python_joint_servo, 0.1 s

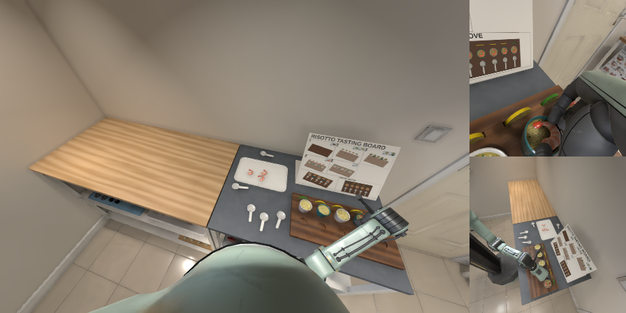R joints 50 24 92 1 -79 15, 526 -480 59, 15 9 -98, 48 -88 -1, 18, tips 22 30 129, 23 81 131, 8 54 76, -13 51 68. Torso joints 687. Base. Camera 107 21 787, 66 18 -73, 26 -96 0
arm.servo_j([0.872, 0.422, 1.606, 0.016, -1.371, 0.265])
arm.gripper.move(0.018)
arm.move_thumb(0.022, 0.030, 0.129)
arm.move_index(0.023, 0.081, 0.131)
arm.move_middle(0.008, 0.054, 0.076)
arm.move_ring(-0.013, 0.051, 0.068)
torso.move(0.687)
base.move(0.000, 0.000, 0.000)

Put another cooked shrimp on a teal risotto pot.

arm.servo_j([0.872, 0.422, 1.607, 0.015, -1.371, 0.264])
arm.gripper.move(0.003)
arm.move_thumb(0.023, 0.035, 0.128)
arm.move_index(0.024, 0.074, 0.129)
